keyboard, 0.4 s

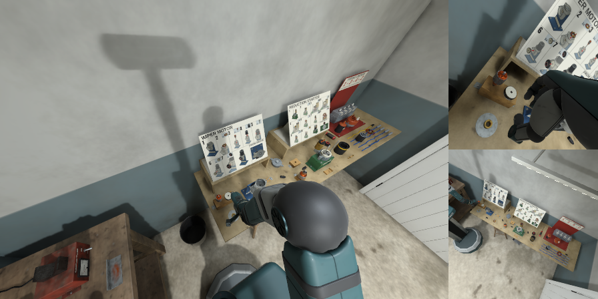R 57 785 277, 0 100 0, -24 0 97, 20, tips 17 23 106, 17 72 107, 6 44 74. Base. Head 62 50. Camera 961, 0 77 64, 100 0 0

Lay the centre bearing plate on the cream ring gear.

> a1 f64 w1
